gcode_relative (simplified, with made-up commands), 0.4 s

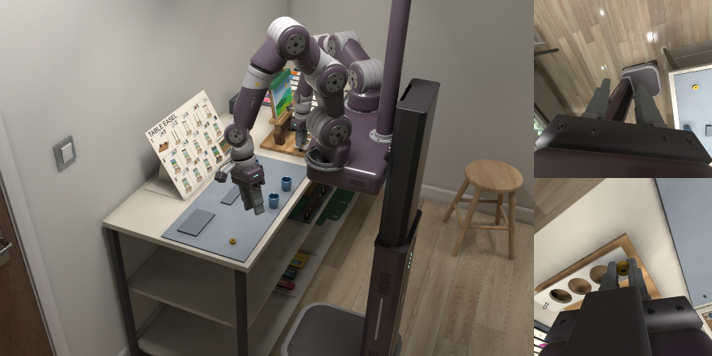R 382 -456 859, 1 0 -100, 33 94 0, 19. L 192 411 1159, -25 9 -96, 84 -47 -27, 40. Base. Camera -362 1557 2112, 34 -76 -56, -91 -41 0

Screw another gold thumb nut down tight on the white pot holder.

T1 G91 G1 X-0.4 Y0.7 Z-0.1 A0.0 B0.0 C0.0 S31.5
T2 G91 G1 X0.1 Y-0.4 Z0.1
